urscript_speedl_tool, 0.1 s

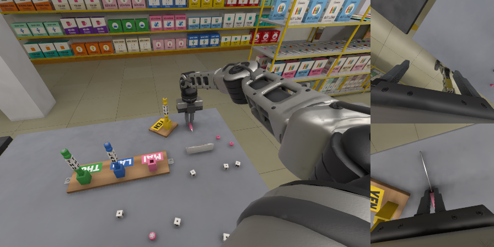R 20 485 577, 2 100 -8, 98 0 22, 11. L -506 297 -51, 0 100 0, 77 0 63, 110. Base. Camera 499, 0 65 76, 100 0 0

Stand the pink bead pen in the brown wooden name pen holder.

speedl(in_tool([-0.010, -0.001, -0.019, 0.00, 0.00, 0.00]), a=5) # right
rq_move(254) # right
speedl(in_tool([0.000, 0.000, 0.000, 0.00, 0.00, 0.00]), a=5) # left
rq_move(0) # left
set_base([0.000, 0.000, 0.00])
